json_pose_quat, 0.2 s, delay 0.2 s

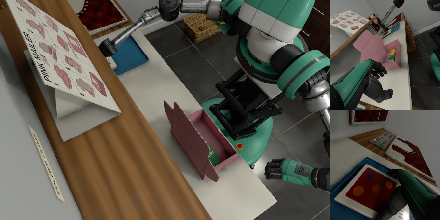R 694 -480 818, 21 -2 -98, 1 -100 2, 96, tips 15 -30 113, 21 115 119, 4 115 121, -13 115 117, -27 108 100. L 371 432 968, 9 -15 -98, -48 86 -18, 47, tips 15 -16 124, 21 -78 125, 4 -78 125, -13 -78 121, -28 -81 109. Base. Camera 869 471 1884, -27 -43 -86, -85 52 1
{"right": {"position": [0.694, -0.480, 0.818], "rotation": [0.009, 0.994, 0.008, 0.108], "gripper": 0.096, "thumb": [0.015, -0.030, 0.113], "index": [0.021, 0.115, 0.119], "middle": [0.004, 0.115, 0.121], "ring": [-0.013, 0.115, 0.117], "little": [-0.027, 0.108, 0.100]}, "left": {"position": [0.371, 0.432, 0.968], "rotation": [0.025, -0.249, 0.964, -0.086], "gripper": 0.047, "thumb": [0.015, -0.016, 0.124], "index": [0.021, -0.078, 0.125], "middle": [0.004, -0.078, 0.125], "ring": [-0.013, -0.078, 0.121], "little": [-0.028, -0.081, 0.109]}, "base": [0.000, 0.000, 0.000]}

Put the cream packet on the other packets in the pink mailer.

{"right": {"position": [0.694, -0.479, 0.816], "rotation": [0.006, 0.994, 0.008, 0.107], "thumb": [0.014, -0.021, 0.117], "index": [0.021, 0.113, 0.120], "middle": [0.004, 0.113, 0.121], "ring": [-0.013, 0.115, 0.116], "little": [-0.028, 0.108, 0.100]}, "left": {"position": [0.372, 0.431, 0.968], "thumb": [0.015, -0.015, 0.124], "index": [0.021, -0.077, 0.125]}}
